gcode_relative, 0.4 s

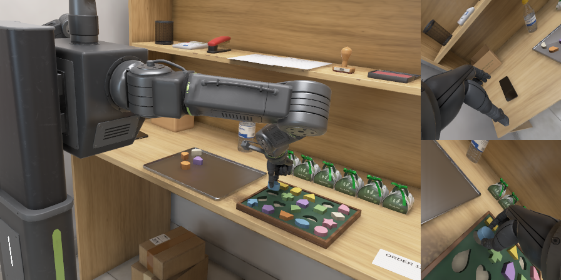R 496 -273 52, 0 0 -100, 98 21 0, 12, tips 12 22 105, 13 56 105, 5 37 55, -8 35 49, -18 34 45. L 361 413 281, 0 0 -100, -100 0 0, 81, tips 13 10 103, 18 -89 104, 3 -90 105, -11 -90 102, -24 -88 86. Base. Camera -454 -818 552, 72 61 -33, 66 -75 5

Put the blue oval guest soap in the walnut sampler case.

T1 G91 G1 X-1.4 Y0.8 Z-14.1 A-0.2 B0.8 C-1.6 S0.0
